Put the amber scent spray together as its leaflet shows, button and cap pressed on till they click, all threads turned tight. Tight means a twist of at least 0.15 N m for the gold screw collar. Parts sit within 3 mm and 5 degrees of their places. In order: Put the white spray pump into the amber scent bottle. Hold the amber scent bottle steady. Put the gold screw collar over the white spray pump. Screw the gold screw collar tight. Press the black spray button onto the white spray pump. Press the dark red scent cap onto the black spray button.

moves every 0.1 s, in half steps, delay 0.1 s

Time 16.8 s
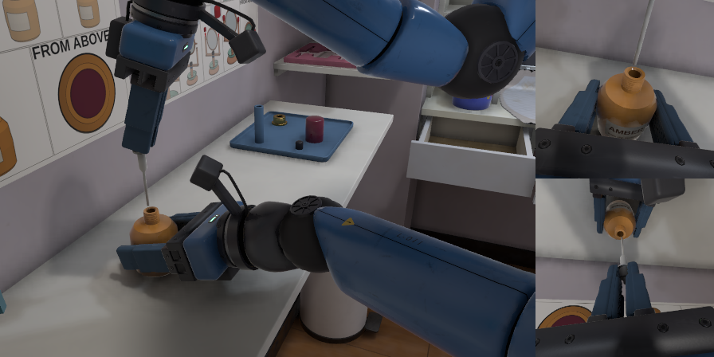C527 R464550369469595502492500400010e554527377 L460583371413529539540500591060e555544285

R504500501
R505502503
R503508503
R502518501
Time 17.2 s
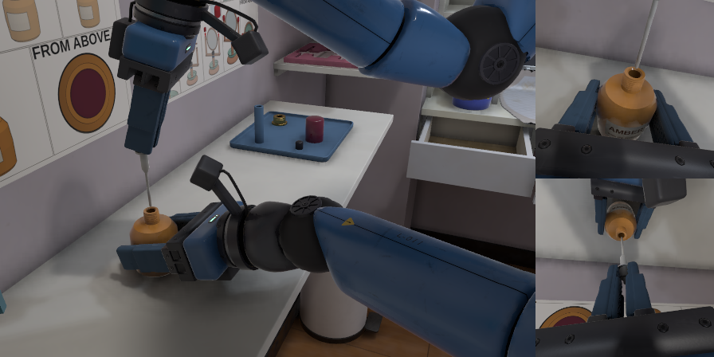C527 R464551370469595502492500400010e555528377 L460583371413529539540500591060e555544285

R502534501
R500548500
R500552500
R500552500
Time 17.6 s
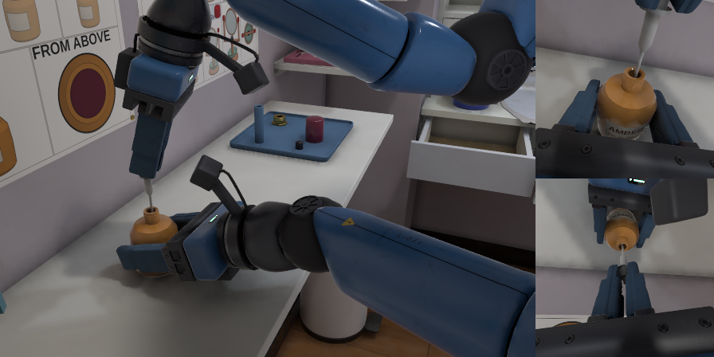C527 R464561370469595503492500400010e558530377 L460583371413529539540500591060e555544285

R500546500
R500534500
R502520501
R502510499500500500520
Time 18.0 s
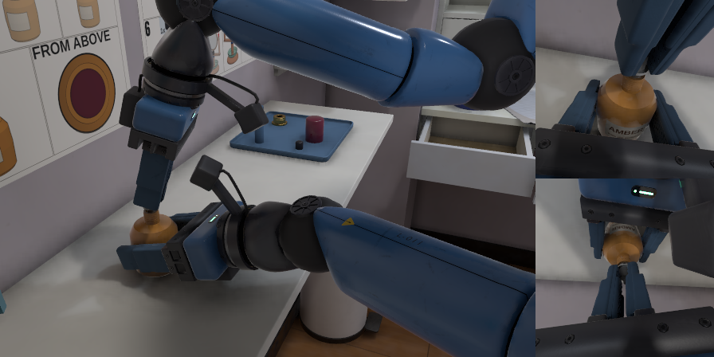C527 R464569370469595502492500400010e560531378 L460583371413529539540500591060e555544285

hold
hold
hold
hold
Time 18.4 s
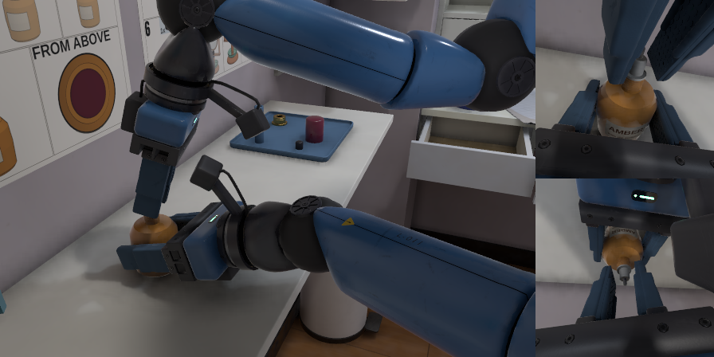C527 R465569369469595503492500400030e560531378 L460583371413529539541500591060e555544285

hold
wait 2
R499478502
R501458502
R505454514501498498500
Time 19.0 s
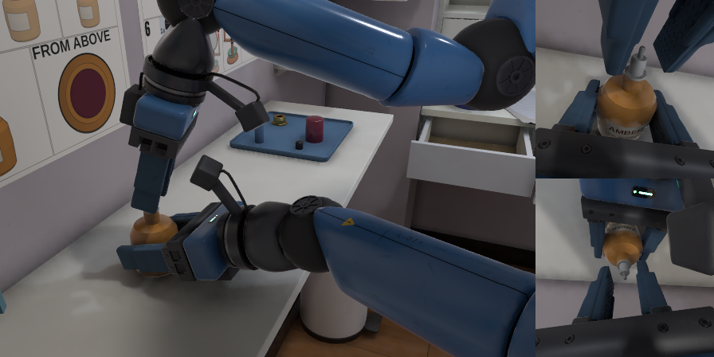C527 R465564370469595502492500400030e559531378 L460583371413529539541500591060e555544285

R509462529501496498500
R517476554503492497500
R525494579504490493500
R531500595504488493500
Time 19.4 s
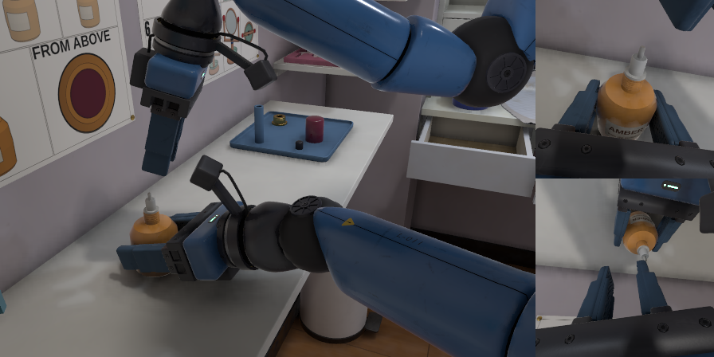C527 R468559381472596502498502400030e560531382 L460583371413529539541500591060e555544286

R533500602504486493516
R535500604503484490500
R535502604503484490500
R533502604504486493500
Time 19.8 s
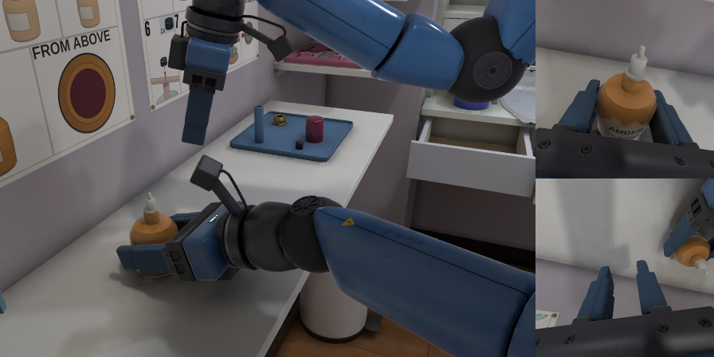C527 R476559404478597501510504401041e562532391 L460583371413529539541500591060e555544285

R533500602504486493500
R535498602504486493500
R535500604504486491500
R533500604503484490500
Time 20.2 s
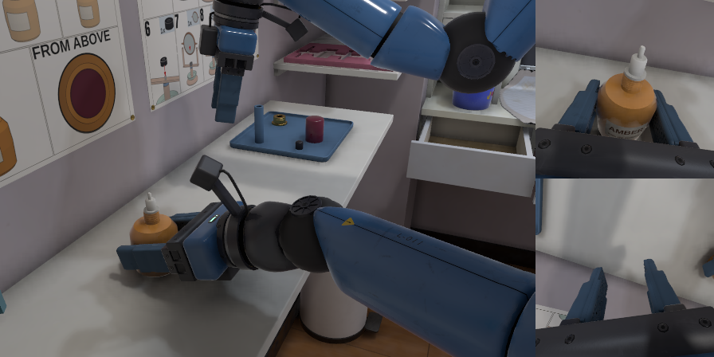C527 R484559428483599501521505402046e563531400 L460583371413529539541500591060e555544285

R533500604502484492500
R535500604502486492500
R535498604502486492500
R535498604502486492500
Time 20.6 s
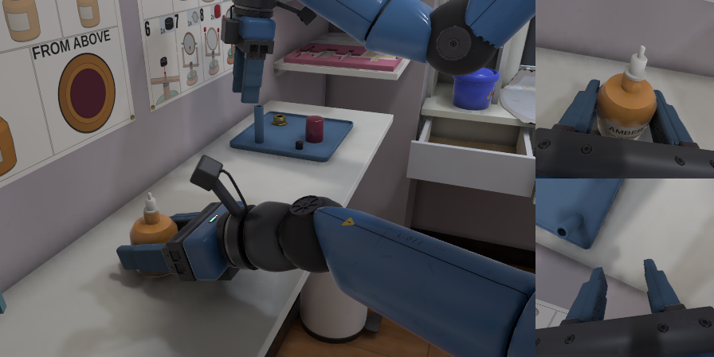C527 R491559451489599500533504406046e562528411 L460583371413529539541500591060e555544285

R535502602502484492500
R533514602502484492500
R533528604502486492500
R533548602502486492500
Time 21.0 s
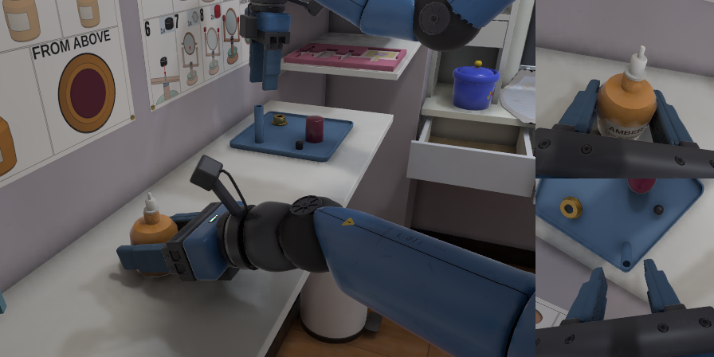C527 R499563474495600500545502411046e561522423 L460583371413529539541500591060e555544285

R531566595502486494500
R525574579501488496500
R518570558503492497500
R510552532503496497500
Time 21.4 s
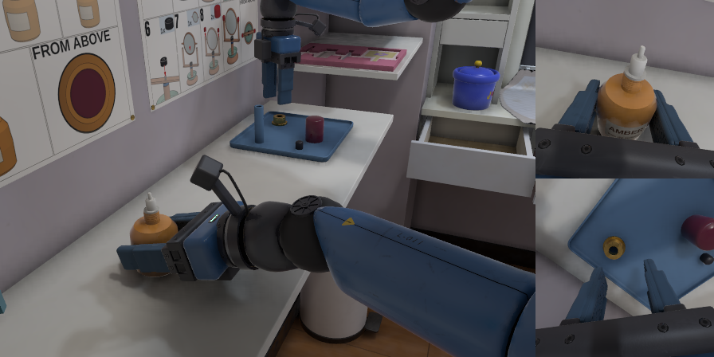C527 R505578492499600499553500415046e560513434 L460583371413529539540500591060e555544285

R503534511
R499516502
hold
R500500500
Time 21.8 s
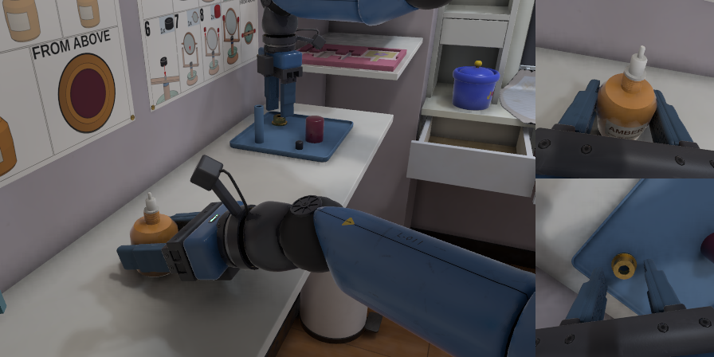C527 R506583494500600500553500415046e559511435 L460583371413529539540500591060e555544285

hold
R500502500
R500512500
R500522500
R500520500
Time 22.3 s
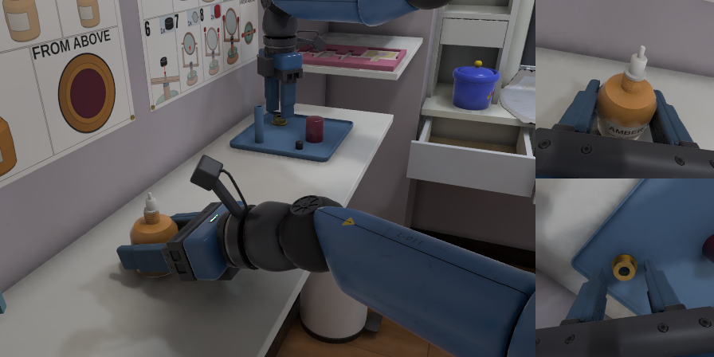C527 R506585494500600500553500415046e558510436 L460583371413529539541500591060e555544285

R500514500
hold
hold
R500498500500500500460
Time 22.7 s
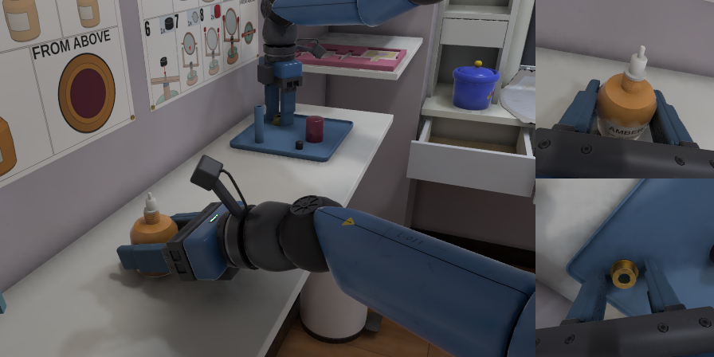C527 R506587494500600500553500415046e558510436 L460583371413529539541500591060e555544285

R501500498500498500460
R500500500500498500460
hold
R500498500500500500460
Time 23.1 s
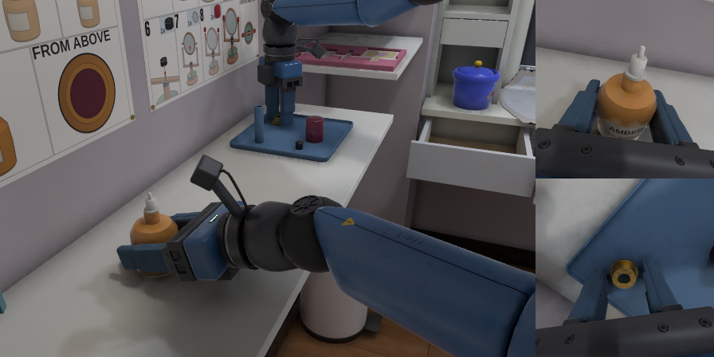C527 R506588494500600500554500416028e558510436 L460583371413529539541500591060e555544285

R501498498500500500472
hold
R500500500
hold
hold
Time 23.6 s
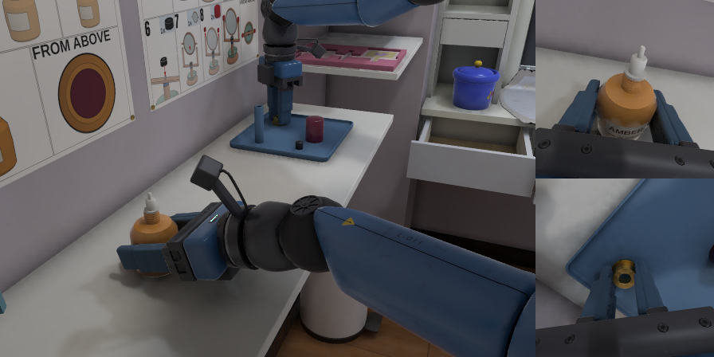C527 R506587494500600500554500416026e558510436 L460583371413529539541500591060e555544285

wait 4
R498478499501500502500
R499454498501500504500
R499438489502496509500
R495428480505490512500
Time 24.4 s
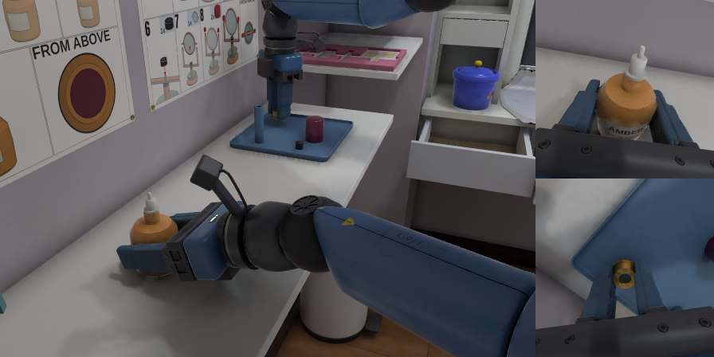C527 R505581493497600501554502416026e561515433 L460583371413529539540500591060e555544285

R490422460507478512500
R480418433508462510500
R472430410507452506500
R466454400506446502500
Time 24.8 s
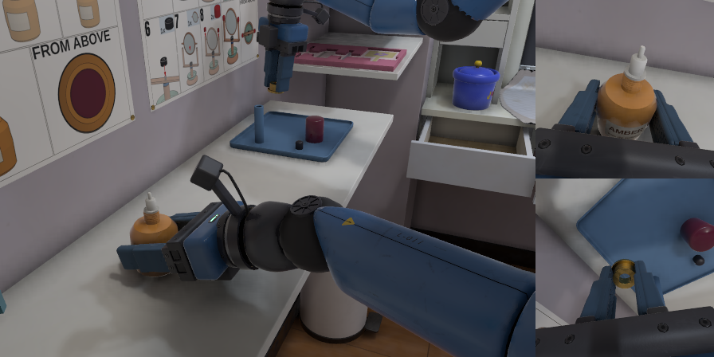C527 R502563482488599506570513430026e565524423 L460583371413529539540500591060e555544286

R465478396507442498500
R466492394507442496500
R466498394507442496500
R465500396507442498500
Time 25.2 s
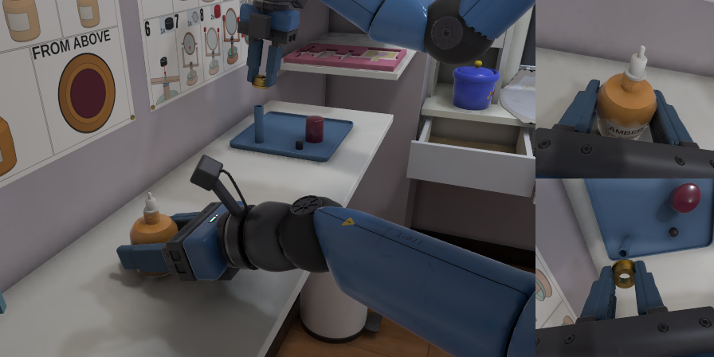C527 R494558459487599506593514467026e564529412 L460583371413529539541500591060e555544285

R467502396505442497500
R467500396505442497500
R467500396507442498500
R465500396507442498500
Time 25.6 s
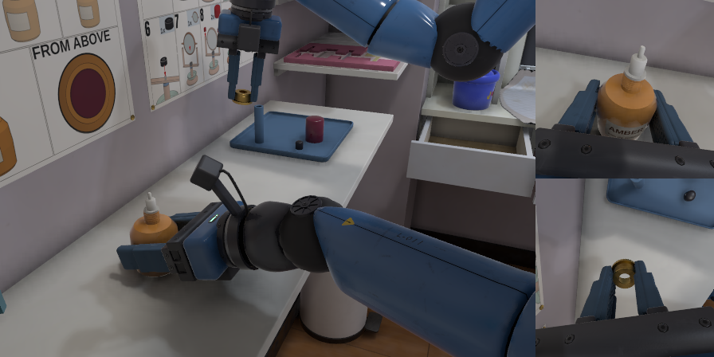C527 R487559436487599505598513513026e562531402 L460583371413529539541500591060e555544286

R465500396507444496500
R467500396507444496500
R467498398507442498500
R465498398507442498500
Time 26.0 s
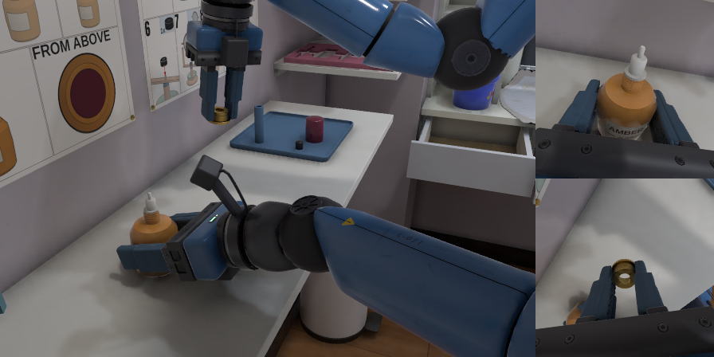C527 R479559412488599506583507555026e559530393 L460583371413529539540500591060e555544286

R465500396507442498500
R467500396507442498500
R467498398505444497500
R466498400505446497500
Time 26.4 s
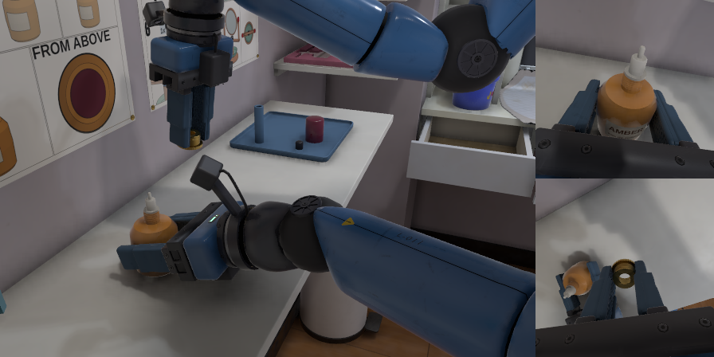C527 R471559389487599506551502586026e553527383 L460583371413529539540500591060e555544286

R472500410503450495500
R477502428499460489500
R483512452496474484500
R491526477494486484500
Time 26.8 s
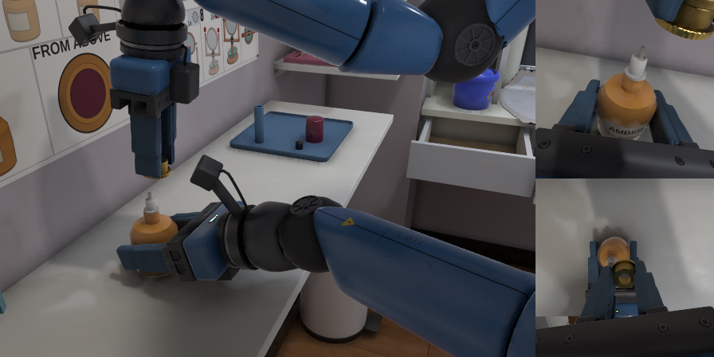C527 R465559371493600503518498598026e545520377 L460583371413529539541500591060e555544286

R498528491495494488500
R498518499
R500508500498500499500
hold
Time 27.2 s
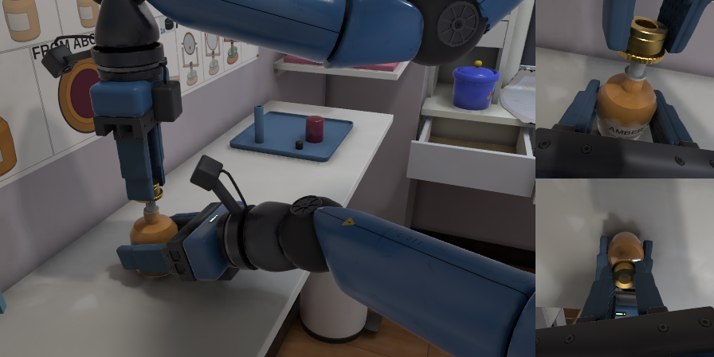C527 R464565369500600500514500599026e543518377 L460583371413529539540500591060e555544285

R500500500
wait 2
R501500502
R503500505
R503504503
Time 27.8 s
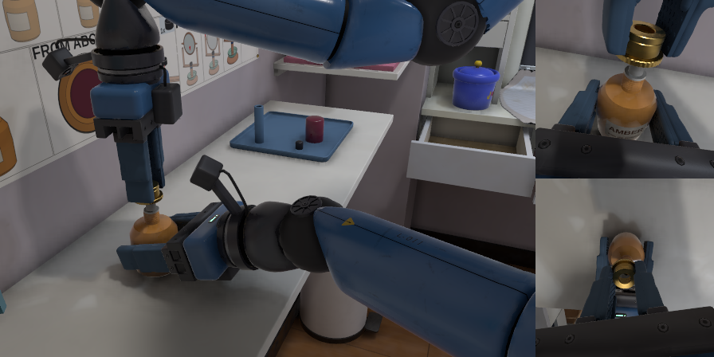C527 R465565369500600500514500599026e543519377 L460583371413529539540500591060e555544285

R502512501
R500522500
R500526500500502500500
R500522500500510500500
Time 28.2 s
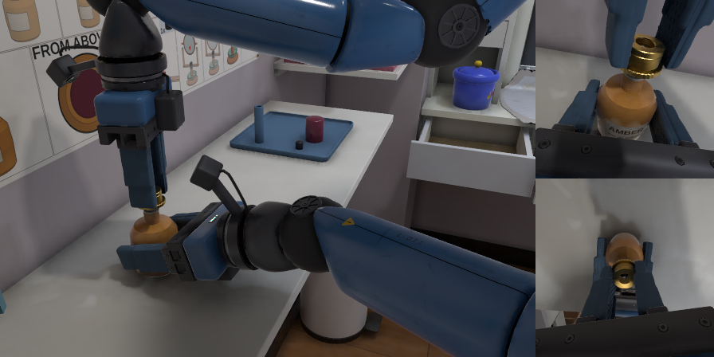C527 R465568370500600500514500599026e544519377 L460583371413529539540500591060e555544285

R500516500500524500500
R502508501500560500500
R502504501500594500500
R501504502500610500500
